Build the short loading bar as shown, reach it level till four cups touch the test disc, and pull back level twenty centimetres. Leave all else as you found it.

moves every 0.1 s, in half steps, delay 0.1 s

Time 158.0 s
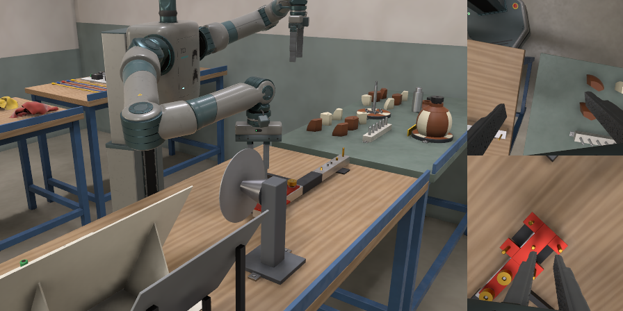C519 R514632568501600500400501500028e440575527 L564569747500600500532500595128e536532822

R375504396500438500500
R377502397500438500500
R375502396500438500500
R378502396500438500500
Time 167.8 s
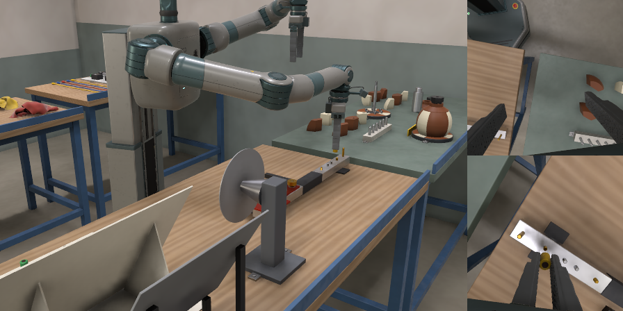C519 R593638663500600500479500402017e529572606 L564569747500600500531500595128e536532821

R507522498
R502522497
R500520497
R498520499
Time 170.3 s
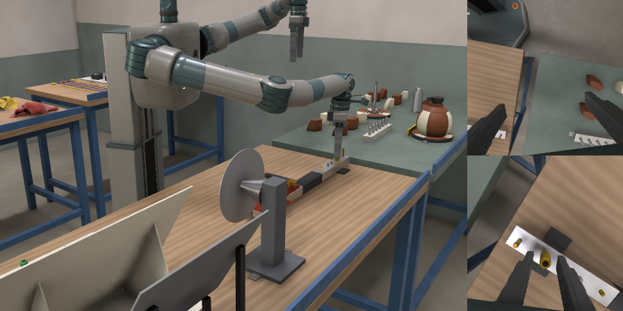C519 R594645663500600500479500402038e528575608 L564569747500600500531500595128e536532821

R489426492500500500490
R461430466
R427446438
R397468407
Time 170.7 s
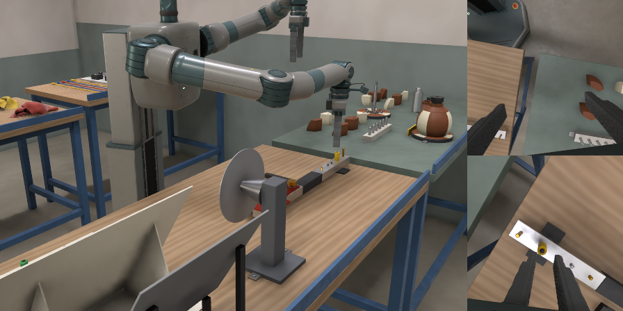C519 R591633660500600499479499402028e529570604 L564570748500600500532500595128e536532821

R379484394
R371496388
R370498390
R369500389
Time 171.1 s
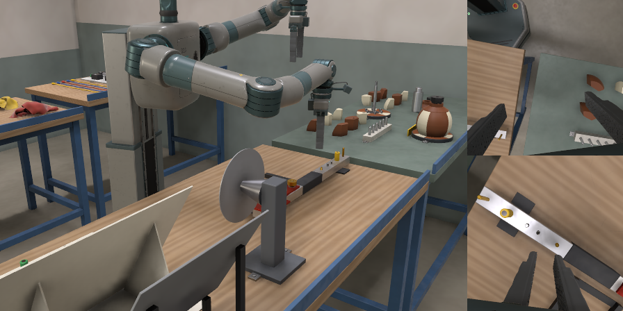C519 R572631643501600500479500402028e519571580 L564569747500600500532500595128e536532821

R369500389
R367500387
R370500387
R369500389
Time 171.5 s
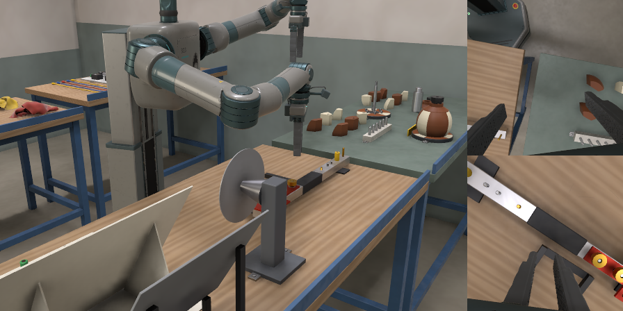C519 R550630624501600500479500402028e502573558 L564569747500600500531500595128e536532822

R369500389
R369500389
R369500389
R369500389500502503500
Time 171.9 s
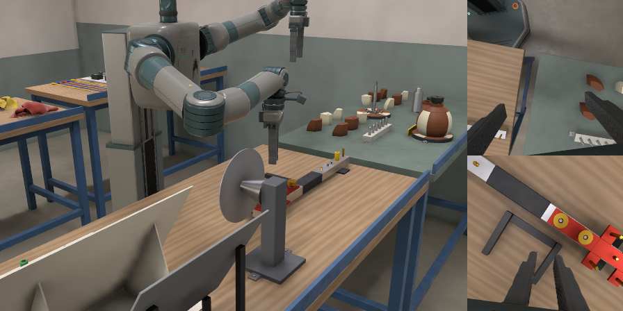C519 R528631605501600500479500402028e479572540 L564569747500600500531500595128e536532822

R369500389
R369500389
R369500391
R369500394
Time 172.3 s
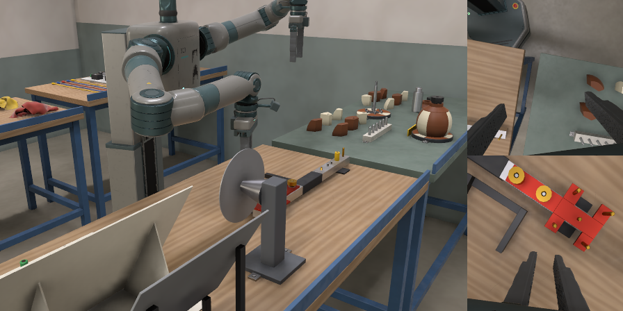C519 R506631586501600500478500402028e449568527 L564569747500600500531500595128e536532822

R367500397
R364502398
R364502398
R365502401
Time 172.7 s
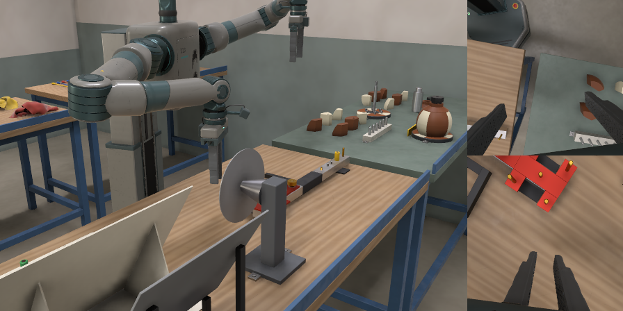C519 R483631568500600500478500402028e414558524 L564569747500600500531500595128e536532822

R365502403e322418554
R362502404
R363502407
R361502405
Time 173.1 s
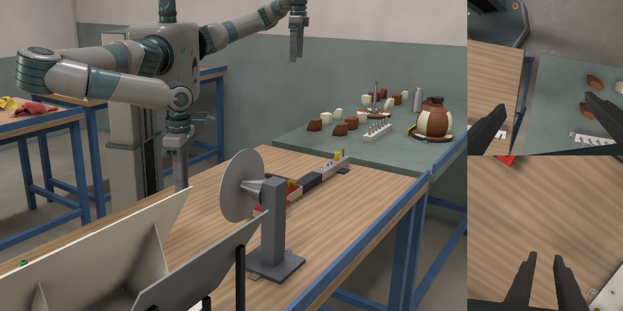C519 R460632551500600500478500402028e382544533 L564569747500600500531500595128e536532821

R361502405e389438581
R362502404e403450579
R361504405e415460576
R361504405e431466568
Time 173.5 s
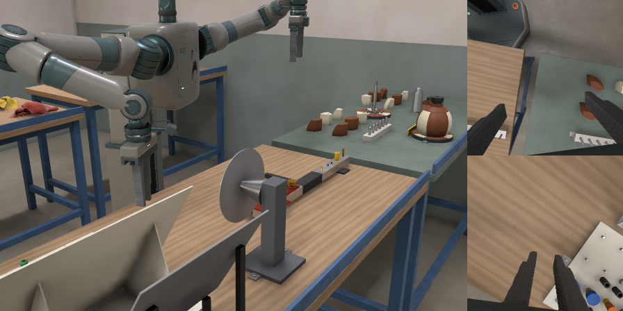C519 R436633534500600500478500403028e361532547 L564569747500600500531500595128e536532821

R361504405e446476559
R361502405e453484552
R361502405e463492542
R361502405e470500533
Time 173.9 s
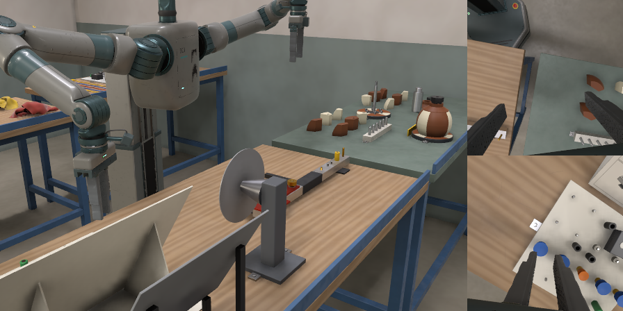C519 R412634518500600501478501403028e350527559 L564569747500600500531500595128e536532821

R364504405e475514524
R364504405499502502500
R370508410
R388524426
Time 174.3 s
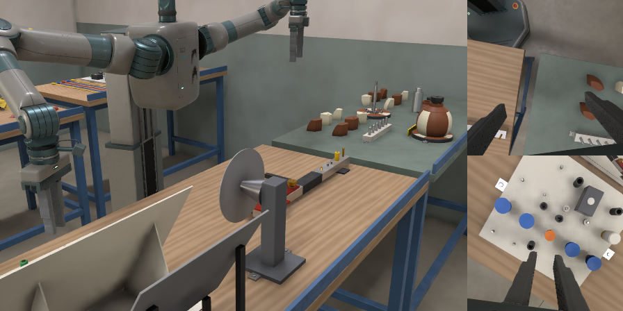C519 R389635501501600501477501403028e345529563 L564569747500600500531500595128e537532821

R416542445
R450548467
R476542485e504532488
R494524495e501518496
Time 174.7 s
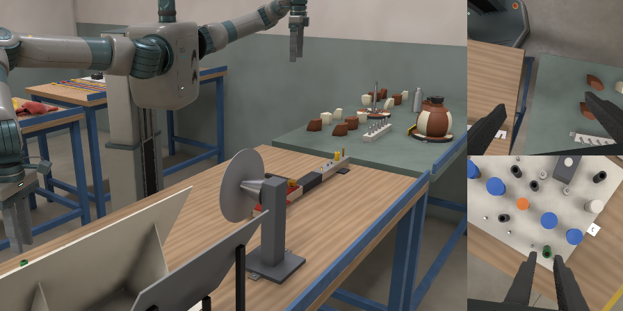C519 R375641492500600501477501403028e346534562 L564569747500600500531500595128e537532821

R499510502e501512496
hold
hold
hold
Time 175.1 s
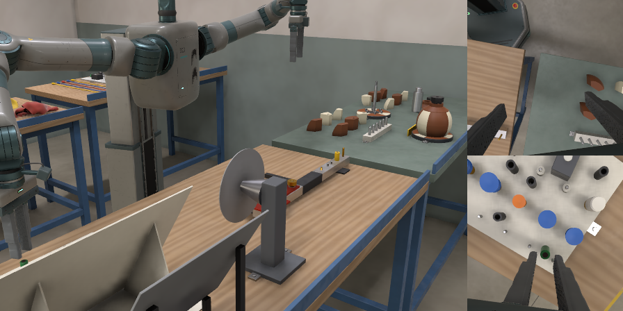C519 R375644492500600500477500403028e346537561 L564569747500600500531500595128e537532821

R499498502
hold
R499498504
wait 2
R499498504
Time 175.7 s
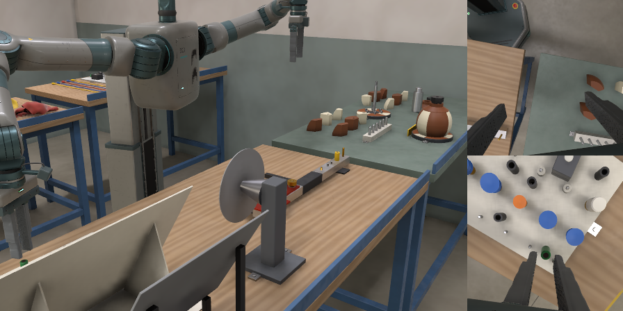C519 R375644492500600500477500403028e346537561 L564569747500600500531500595128e537532821

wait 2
R499498502
R499504502
R500518500
R498530499
R500540497
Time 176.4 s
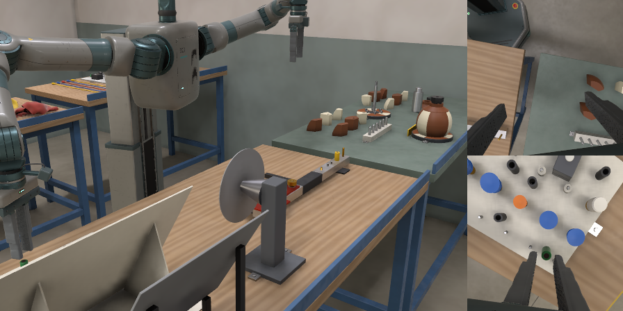C519 R375645492500600500477500403028e346537561 L564569747500600500531500595128e537532821

R498538499
R499532502
R499522502
hold
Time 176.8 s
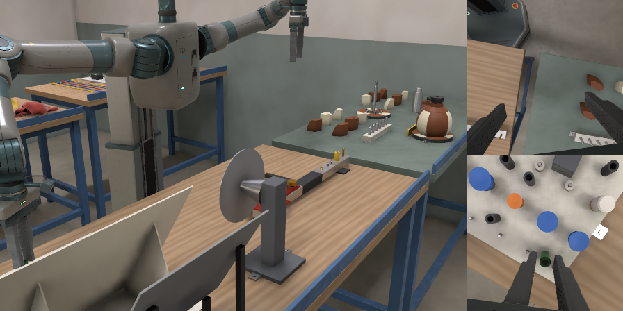C519 R375652491500600500477500403028e348540558 L564569747500600500531500595128e537532821

hold
hold
R499498502498500499472
hold
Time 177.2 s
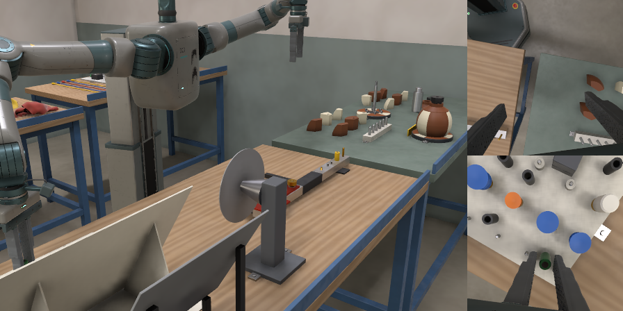C519 R375653491500600500477500403028e348540558 L564569747500600500531500595128e537532821

hold
hold
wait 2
R499480502
R499462502
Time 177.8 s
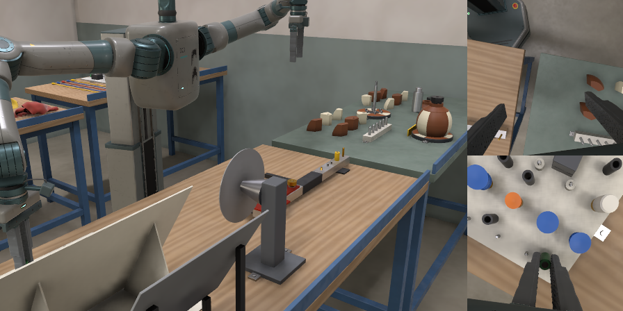C519 R375653491500600500477500403017e348541558 L564569747500600500531500595128e537532821

R498434503
R501416506e486468522
R519400514e486458525
R542400527e490454523
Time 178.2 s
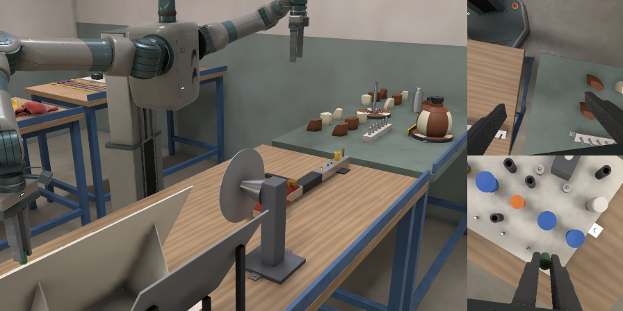C519 R375644491500600499477499403017e346536561 L564569747500600500532500595128e537532821

R581426546e502454511
R610458563e512464497
R632484574503498500500e519478484
R640494577e528486473
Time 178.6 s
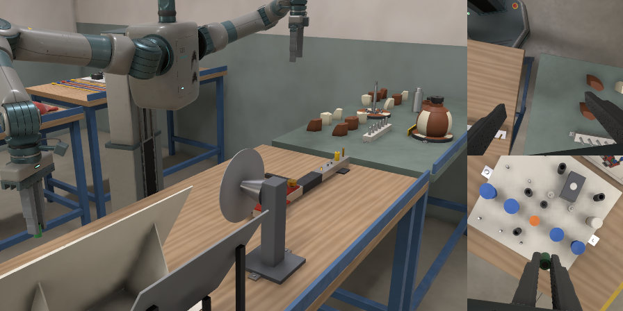C519 R387631498500600499477499403017e346528564 L564569747500600500531500595128e537532821

R641498579e534494465
R640498577e538502459
R638496579e542510454
R638496579e550516447
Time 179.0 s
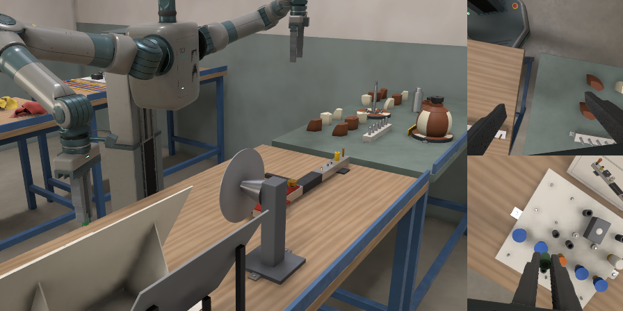C519 R411630511499600500477500403017e351526558 L564569747500600500531500595128e537532821

R638496579e560524440
R641496579e570536433
R640496577e581546429
R640496577
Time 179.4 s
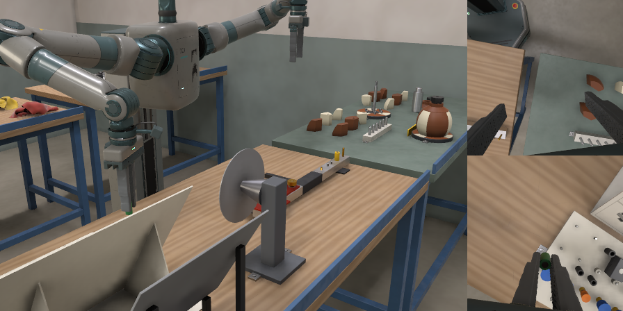C519 R435630524500600500477500403017e361530548 L564569747500600500531500595128e537532821

R638498579
R638496579
R638496579498498499500
R640496577
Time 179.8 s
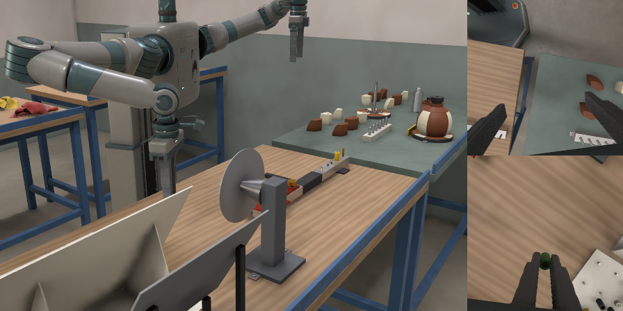C519 R460630537500600500477500403017e378540535 L564569747500600500531500595128e536532821

R640496577
R640496577
R637496578501500498500
R638496579
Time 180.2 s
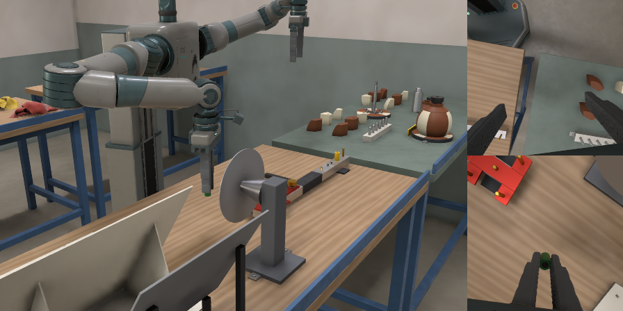C519 R484629550500600500478499402017e403553526 L564569747500600500531500595128e536532821

R637496578e674560498
R634498575e668550509
R616512565
R593528553
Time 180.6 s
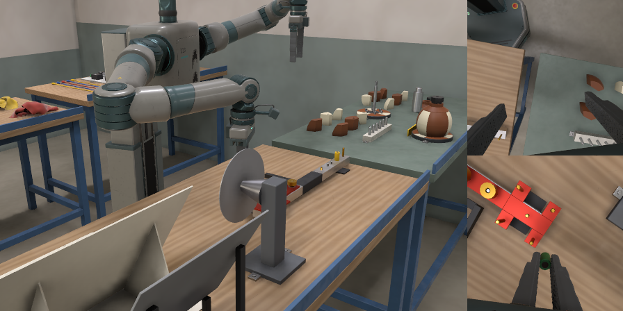C519 R508629563500600500478500402017e432565524 L564569747500600500532500595128e536532821

R558538533
R527536518
R506524505
hold
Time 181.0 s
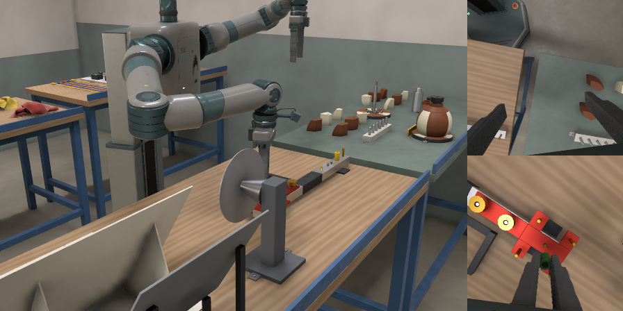C519 R521634570500600500478500402017e447570527 L564569747500600500531500595128e536532822

hold
hold
R499498502
R499500502
R503508500500498500500
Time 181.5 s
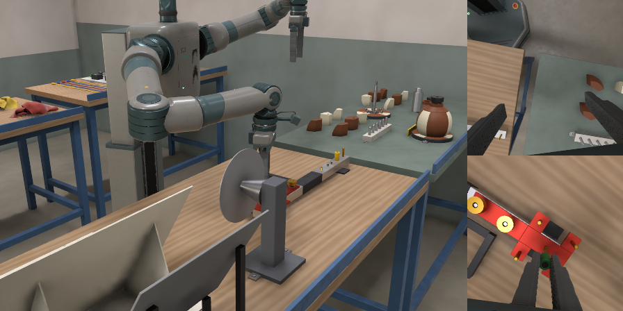C519 R521636570500600500478500402017e447571527 L564569747500600500531500595128e536532822

R508518499
R510524497
R508526499
R503524500
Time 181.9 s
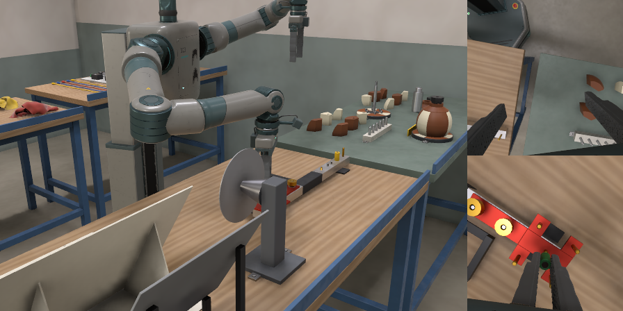C519 R523639570500600500479500402017e448572528 L564569747500600500531500595128e536532822

R500522500
R497520500
R497522500
R499520502
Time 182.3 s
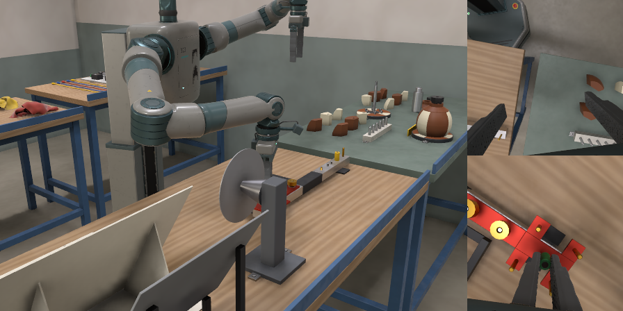C519 R523643570500600500479500402017e448574528 L564569747500600500532500595128e536532822

R499516502
R499510502
hold
hold
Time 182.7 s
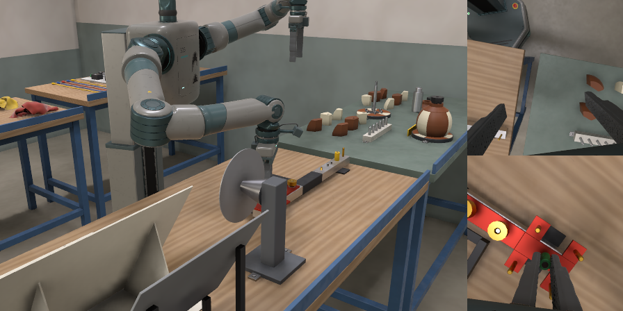C519 R523645569500600500479500402017e448575529 L564569747500600500532500595128e536532822

hold
R497506500
R497502500
R497500500
R499496502
hold
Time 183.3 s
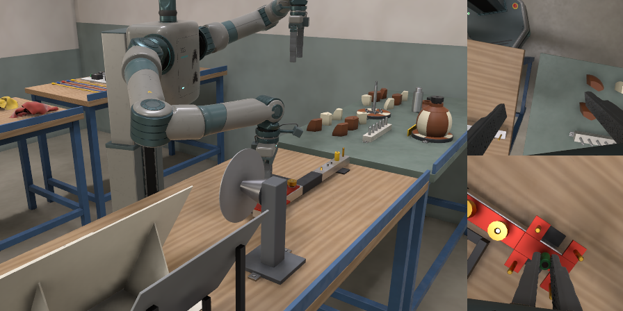C519 R523645569500600500479500402017e448575528 L564569747500600500531500595128e536532822

hold
R499496502500500500521
hold
hold
